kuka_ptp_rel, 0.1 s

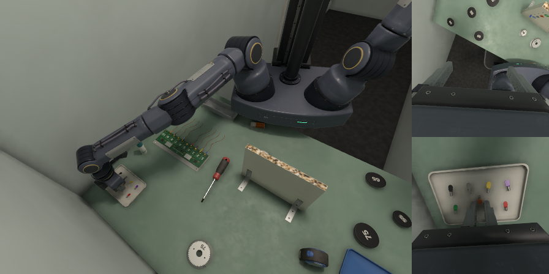R joints 27 81 -77 26 62 77 152, 552 -596 16, 0 0 -100, 38 92 0, 14. L joints 17 -10 15 87 -18 101 -6, 311 332 469, 0 0 -100, 0 -100 0, 110. Torso joints 565. Base. Camera 755 -134 770, -54 -20 -82, -24 97 -8

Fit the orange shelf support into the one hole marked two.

R: PTP_REL {A1 0.11, A2 0.03, A3 -0.02, A4 -0.24, A5 -0.02, A6 0.11, A7 0.12}
R: GRIP(7.9)
